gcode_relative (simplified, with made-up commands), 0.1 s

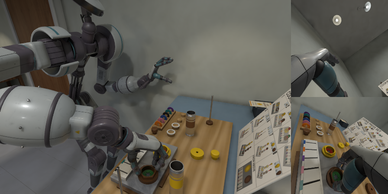R 645 -317 80, 2 1 -100, 64 77 2, 49, tips 21 22 154, 34 90 154, 9 92 155. L 477 313 249, 100 -1 -2, -2 9 -100, 119, tips 21 14 152, 30 -130 154, 6 -130 154. Base. Camera 876 -690 543, -47 79 -40, 87 49 -5

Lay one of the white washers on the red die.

T1 G91 G1 X0.0 Y0.0 Z0.0 A0.0 B0.0 C0.0 S50.0
T1 M100 (middle) 0.0 0.5 -0.9
